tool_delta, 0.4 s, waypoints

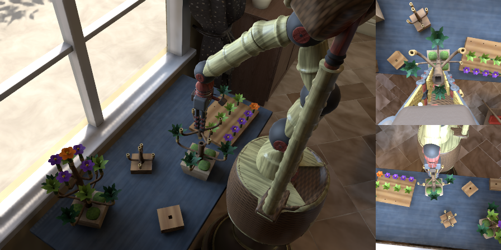R 86 1055 941, 1 100 0, 41 0 91, 27. Base. Camera 1390, 2 75 66, 100 -3 0

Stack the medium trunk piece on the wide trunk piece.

R492501528500501499474 B500500500
